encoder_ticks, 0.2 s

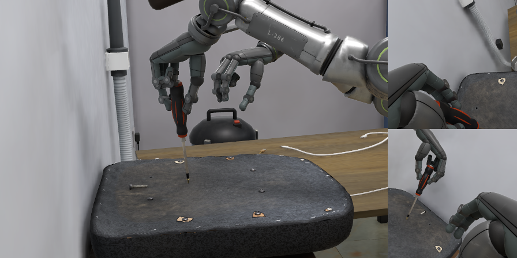R joints 48 12 81 48 -67 -18, 829 -82 374, 27 41 -87, 70 54 47, 44, tips 18 24 148, 28 86 149, 8 86 149, -12 48 79, -26 47 71. L joints 70 17 50 34 -78 -24, 915 173 417, 11 -1 -99, -82 56 -9, 22, tips 18 -35 148, 28 -74 149, 8 -76 149, -12 -48 73, -25 -48 66. Torso joints 480. Camera 677 1450 672, 16 -96 -23, -99 -15 -4
2591,2184,2968,2593,1281,1843,44,18,24,148,28,86,149,8,86,149,-12,48,79,-26,47,71,2844,2240,2614,2432,1163,1780,22,18,-35,148,28,-74,149,8,-76,149,-12,-48,73,-25,-48,66,480

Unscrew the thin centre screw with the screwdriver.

2591,2184,2967,2594,1281,1842,44,18,24,148,28,86,149,8,87,148,-12,48,78,-25,47,71,2810,2213,2702,2288,1139,1985,6,20,-56,141,27,-64,145,7,-65,144,-12,-49,70,-25,-48,63,480
